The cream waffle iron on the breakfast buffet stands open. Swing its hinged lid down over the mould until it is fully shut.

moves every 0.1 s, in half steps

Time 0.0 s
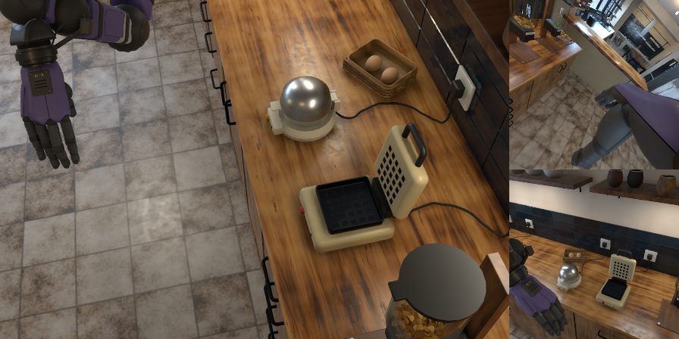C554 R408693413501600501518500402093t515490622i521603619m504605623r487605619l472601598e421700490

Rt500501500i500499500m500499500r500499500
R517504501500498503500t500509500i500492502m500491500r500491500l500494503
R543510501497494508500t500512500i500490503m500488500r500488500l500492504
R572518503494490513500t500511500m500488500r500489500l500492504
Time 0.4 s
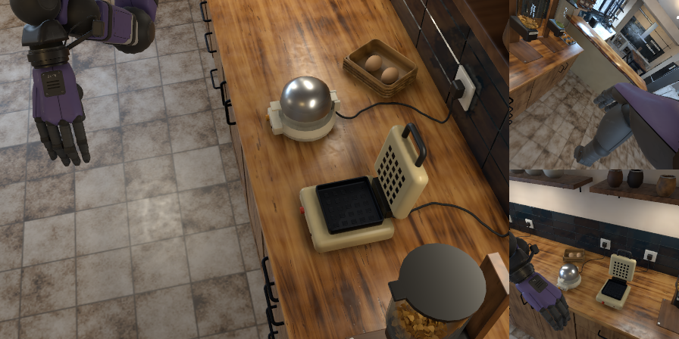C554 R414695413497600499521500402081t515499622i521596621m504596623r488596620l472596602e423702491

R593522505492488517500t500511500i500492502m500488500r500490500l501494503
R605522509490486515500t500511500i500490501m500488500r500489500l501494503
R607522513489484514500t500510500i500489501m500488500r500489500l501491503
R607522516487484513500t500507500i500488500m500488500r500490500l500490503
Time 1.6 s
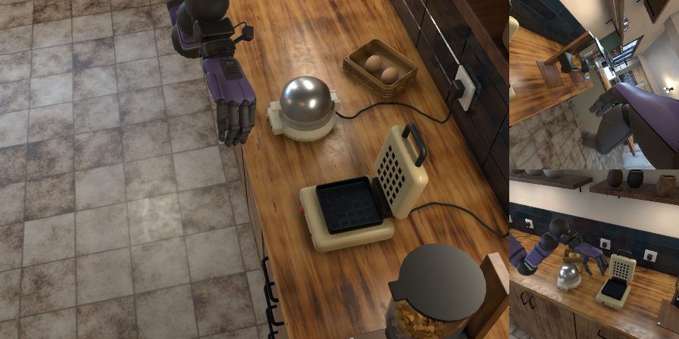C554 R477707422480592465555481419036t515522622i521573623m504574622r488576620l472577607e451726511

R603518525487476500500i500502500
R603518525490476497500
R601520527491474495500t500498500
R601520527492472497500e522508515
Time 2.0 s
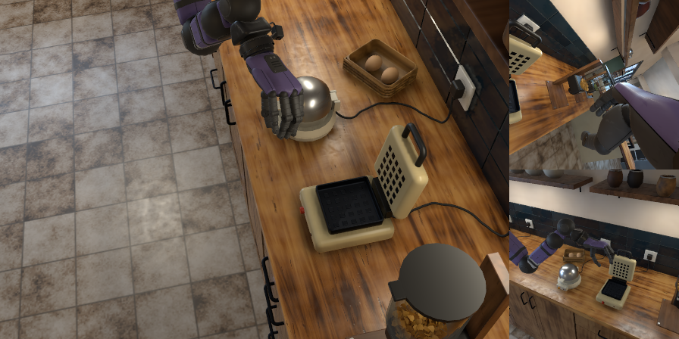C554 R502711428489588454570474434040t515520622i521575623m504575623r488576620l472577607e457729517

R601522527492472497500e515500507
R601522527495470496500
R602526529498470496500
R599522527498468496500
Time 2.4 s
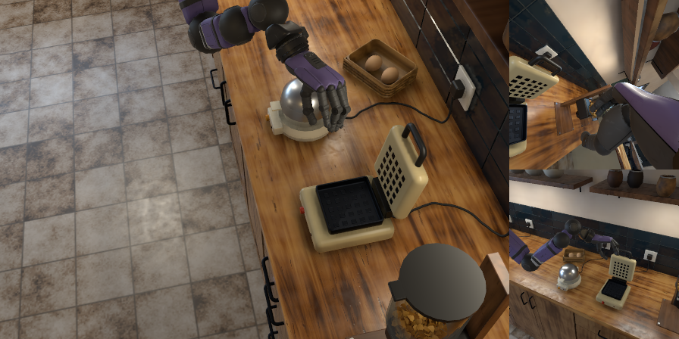C554 R524715434501586449582470451040t515520622i521575623m504575623r488576620l472577607e461729518

R599524527499468494500
R596522527502466494500
R596522530502466494500
R592518529505466494500
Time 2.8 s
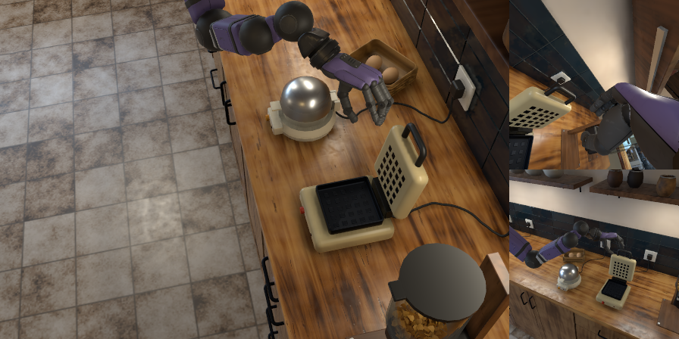C554 R545720440517586452590467472040t515520622i521575623m504575623r488576620l472577607e466726517

R591516533507464495500
R576510527507468495500
R560508524507474495500
R540504517505480497500
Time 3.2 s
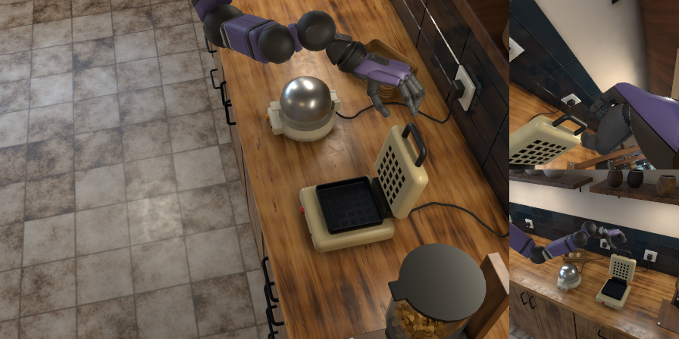C554 R560722445528587460593465489040t515520622i521575623m504575623r488576620l472577607e471720513

R524500509502488497500
R510500503
R502500501501498498500
hold
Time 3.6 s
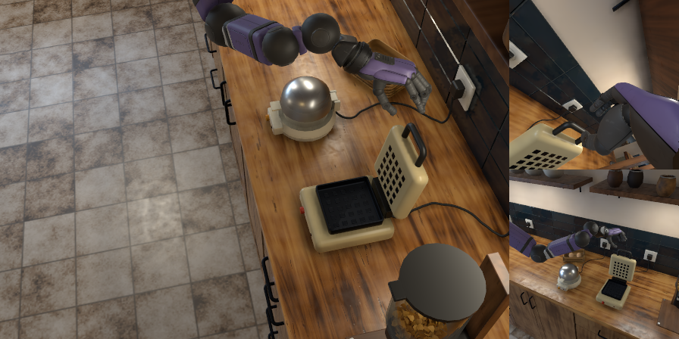C554 R564722447532587463593464494040t515520622i521575623m504575623r488576620l472577607e472718512

R498500499500500500500
Rt500501500m500499500r500498500l500499500
R507510495t500503500
R515524484t501508499i500497500m500498500r500496500l500497500
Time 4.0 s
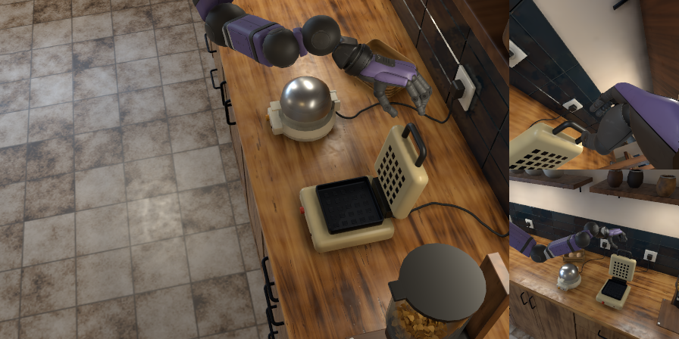C554 R564724446532588463593464494038t515521622i521575623m504575623r488574620l472576607e472718512

R523540477500502500500t500501500i500501500m500499500
R525550474t500505499i500498500m500498500r500495500l500496500
R523552477t500502500i500498500m500496500l500497500
R519546479i500496500m500495500l500497500
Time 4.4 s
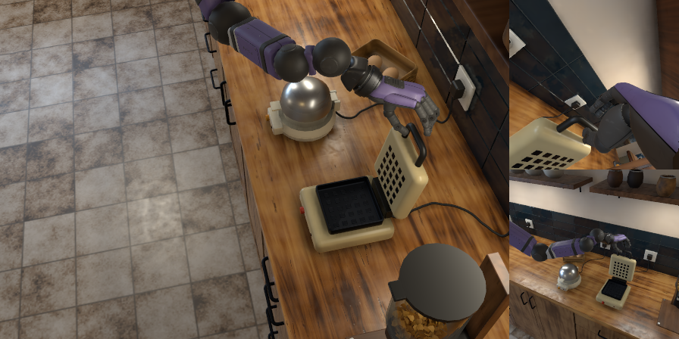C554 R569733441531588463593464494032t515526621i521573623m504572623r488570620l472572607e474718512

R512536484t500502501i500497500m500495500r500494500l500492500
R509524492498502499500t500502501i500497500m500495500r500494500
R504512495t500503500i500497500m500495500r500493500l500494500
R503506500t500504500i500497500m500495500r500493500l500496500
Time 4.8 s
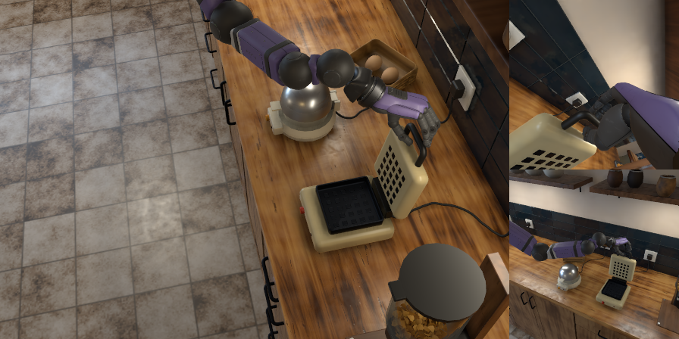C554 R571739439531587463593464493024t515528622i521569623m504566623r488564620l472565607e475718513

Rt500505500i500497500m500495500r500499499l500497500
Ri500496500m500495500l500497500
Rt500504500m500495500r500500499
Rt499505500i500496500m500495500l500498500
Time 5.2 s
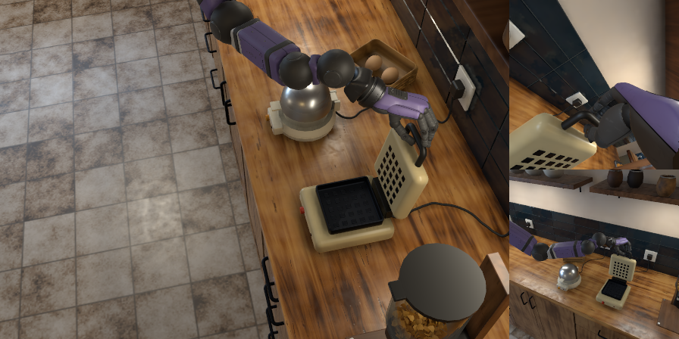C554 R571739439531587462593464493014t516533622i521564623m504560623r487564619l472561607e475718513

Ri500496500m500497500r500499500l500497500
R498500499t500504500i500496500m500501500
R496500499t500499500i500496499m500501499
R487498497i500495499l501498500
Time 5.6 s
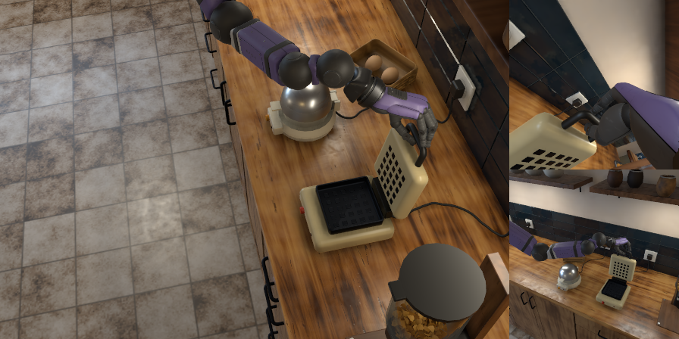C554 R571739439531587462593464493009t515536622i521559622m504561623r487564620l472558607e475718513

R477496494
R459496491i500501500l500497500
R446496488i500496499m500499500l500496499
R430500485501502498500i500497499
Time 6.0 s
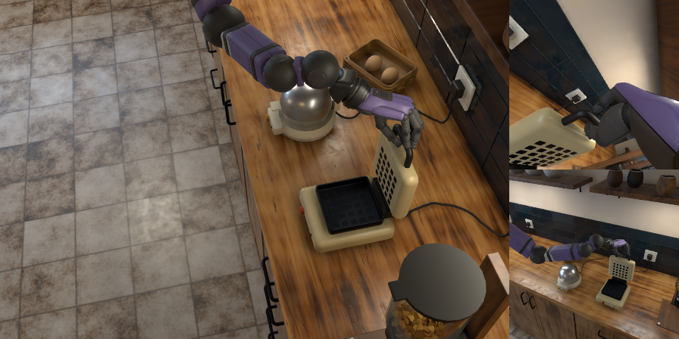C554 R561737437531587462593464493009t515534622i521556621m504561623r487564620l472554607e471720512

R420508485i500501501
R408516484501500498500i500497500l500501500
R404524483502500497500t501505498i500498499m500498499l500501500
R402534482502500497500t501510497i500495499m500497499r500497499
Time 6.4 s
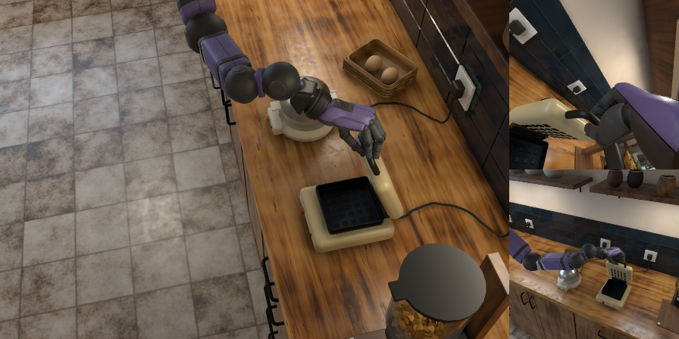C554 R542741433533587462592462492005t515536621i521553621m504560623r487564620l472554607e460724512

R405544481t502515495i499494498m500495498r500497499l500499500
R411554483501500498500t501510497i499496499m500497499
R417562486502500497500t501509496i500496498
R427566486501500496500t501509496r501496499
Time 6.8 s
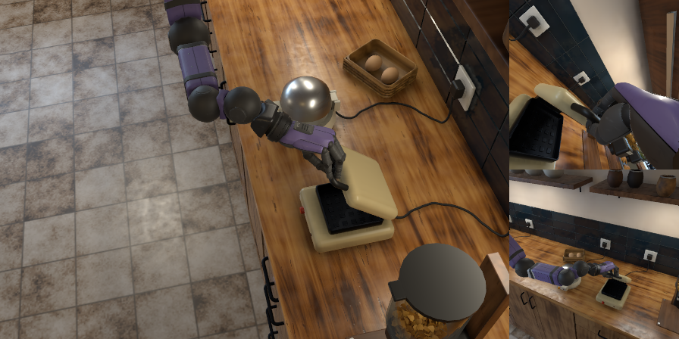C554 R525751430535586463591460492000t516541621i521552620m504557622r487565620l472553607e449728513

R436570488t501510496i500495498m500498499l500499500
R447570489501500498500
R456568491501500498500t500509497
R468562492m500498500
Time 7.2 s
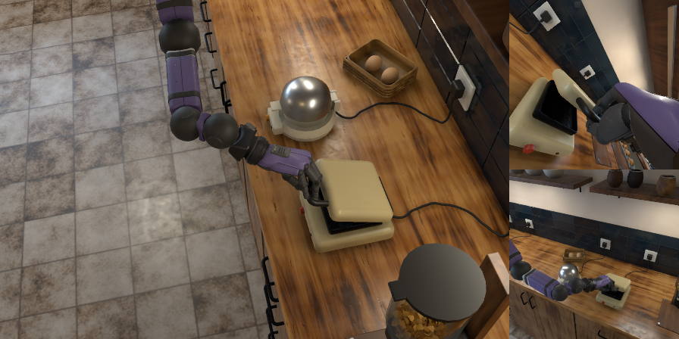C554 R514767428537586464591458493000t516542620i521552620m504557622r488565620l472553607e443730514

R475556493500502500500
R484544495501502498500
R487536494
R491528495t501508497i499494498r500495498
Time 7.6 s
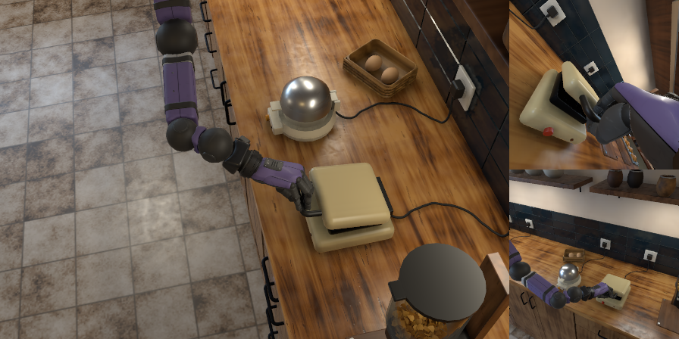C554 R510778428538585464590457493000t515542620i521552620m504556622r488566620l472552607e442729513

R492522497
R495514496500502500500
R495510496t501509496m500497499r500496499l500499500
R495508496i500493497
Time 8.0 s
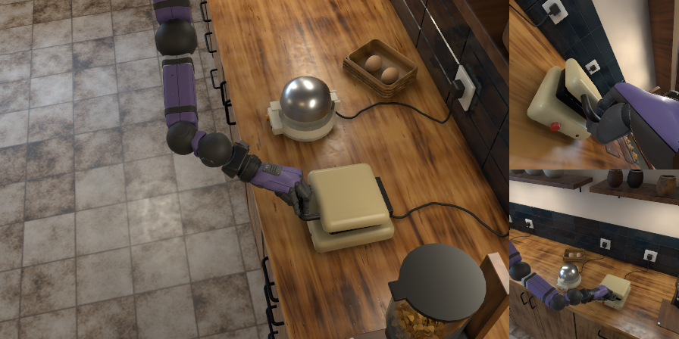C554 R510782428538585464590457492000t515542621i520552620m504556622r487566620l472552607e441729513

R495508496
R497506498
R498506496
R498506496
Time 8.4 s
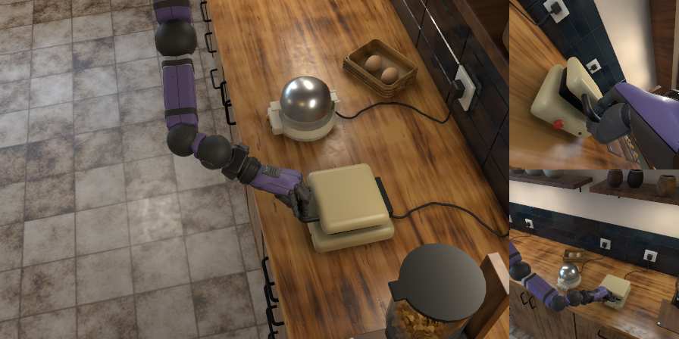C554 R509784428538585464590457492000t515542620i521551620m504556622r487566620l472552607e441729512

R498504496t501510496
R498504496i499495498m500498499r500496499
R498504496t501507498i500496499m500499500r500497499
R498502496t500502500i500499500r500499500
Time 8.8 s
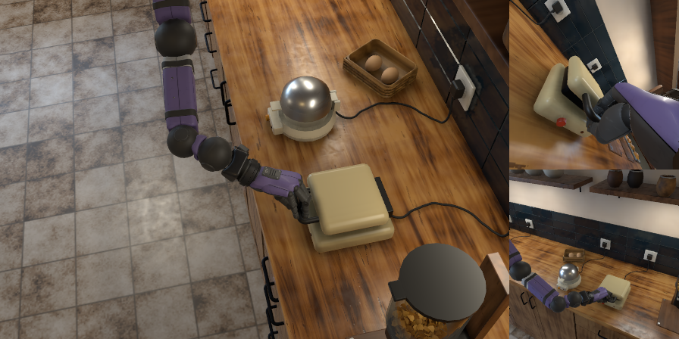C554 R509785428537585464590457492000t515542621i521552620m504556623r487566620l472552607e441728512

R498502496t500499500i501500500m500501500r500501500l500501500
Rt500497500i500502500m500502500r500502500l500503501
Rt500496500i500506501m500504500r500503500l500504501
Rt500494500i500504500m500505500r500504500l500505501
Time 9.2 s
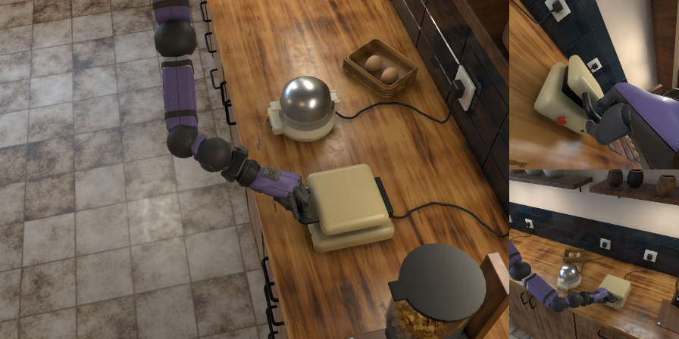C554 R509786427537586464590457492004t515539621i521556622m504559623r487569620l472555607e441728512

Rt500488501i500513501m500509500r500506499l500517501
R501498498498500499500i500513501m500509500r500507499
Rt500492501i500510501r500508499
Rt500496500i499503501r500508500l501503500
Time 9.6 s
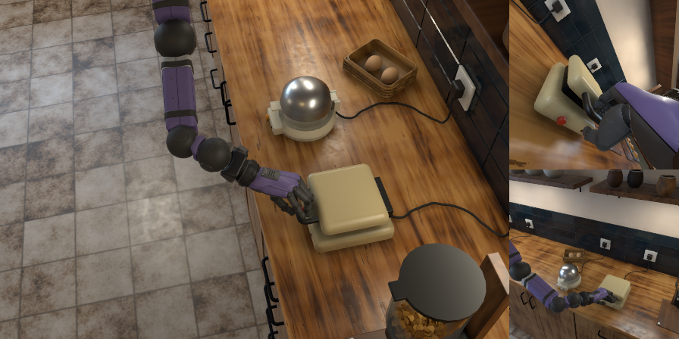C554 R509786427538585463590457492026t515528622i522569623m504569623r488575619l472570608e441728512

Rt500499500i500499500m501500500r500505501l500501500
Rm500499500
R500498500t500496500i500503500m500503500r499504501l500504500
R498492503r499504500
R491482508t500494500i500506500m500506500r499504500l500506499
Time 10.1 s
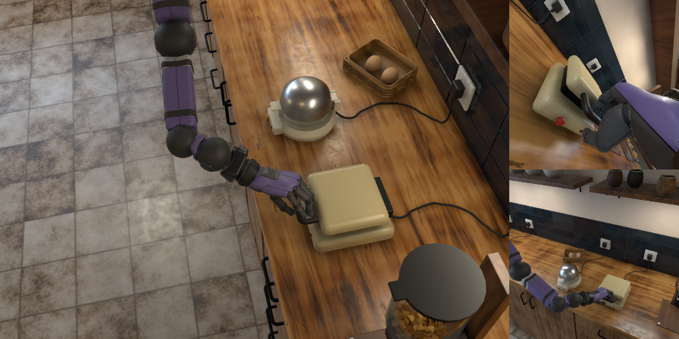C554 R509785427538585463590457492031t515525622i521570623m504571623r487581620l472573608e441728512

R483466515t500494500i500506500m500505500r500500499l500505499
R474450517t500495500i500505500m500505500r500499500l500505499
R465438518t500493500i500506500m500506500r501500500l500506499
R460432515i500505500
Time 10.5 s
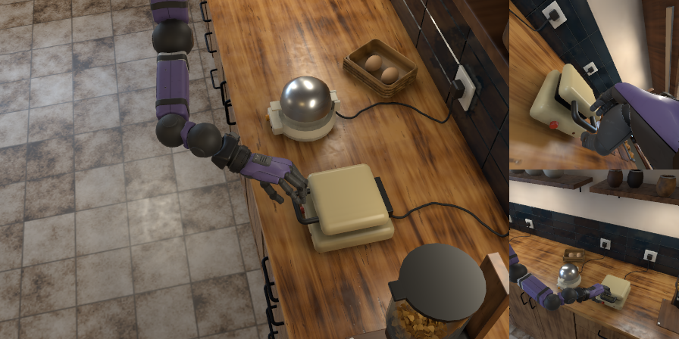C554 R503775431538585463590457492043t515519622i521577623m504577623r487582619l472579607e438733518

R457432509502498501500t500493500i500507500m500507500r500503500l500506498
R461438505r500502500
R467452500t500493500i500507500m500507500r500505500l500506498
R479468501r500504500
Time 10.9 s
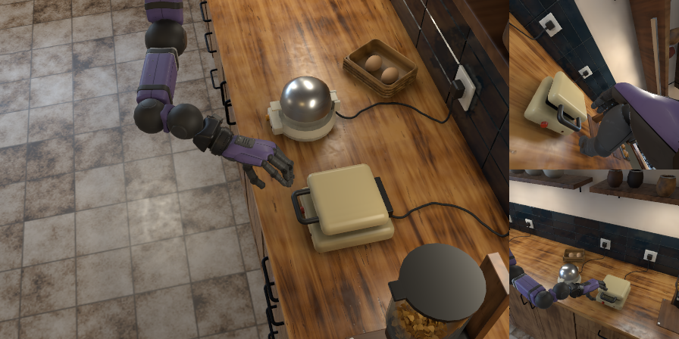C554 R495761432537585463590457492057t515511622i521584623m504584623r488585619l472586605e434733518

R489484501
hold
hold
hold
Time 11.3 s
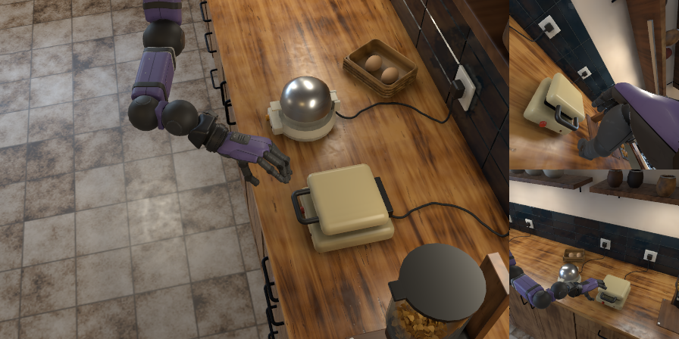C554 R494759432538585464590457492064t515508622i521587623m504587623r488588619l472588605e433732517

hold
hold
hold
hold
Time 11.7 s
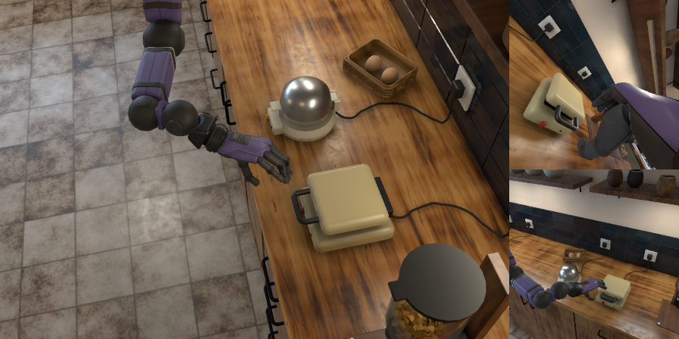C554 R494759432538585464590457492064t515508622i521587623m504587623r488588619l472588605e433732517

hold
hold
hold
hold
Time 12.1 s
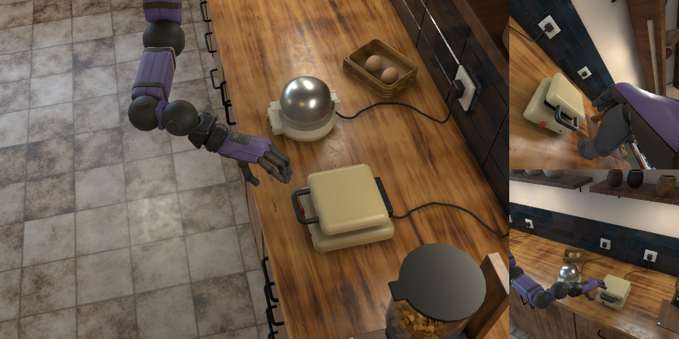C554 R494759432538585464590457492064t515508622i521587623m504587623r488588619l472588605e433732517

done
